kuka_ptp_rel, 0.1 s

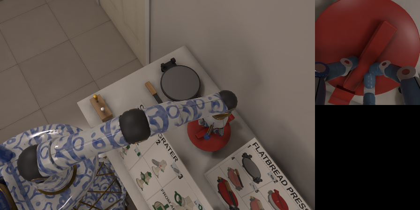R joints 21 60 13 55 -12 66 -99, 657 -167 67, 0 0 -100, 2 100 0, 14, tips 0 -24 146, 7 8 142, -7 8 142. Torso joints 584. Base. Camera 251 -328 1162, 23 30 -92, 83 -56 3

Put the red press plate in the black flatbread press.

PTP_REL {A1 -0.53, A2 -1.50, A3 0.75, A4 0.41, A5 -0.71, A6 1.53, A7 -2.60}
GRIP(0.0)
SET_index({index_x 2.0, index_y -0.1, index_z 1.0})
SET_middle({middle_x -1.2, middle_y -0.2, middle_z 1.0})
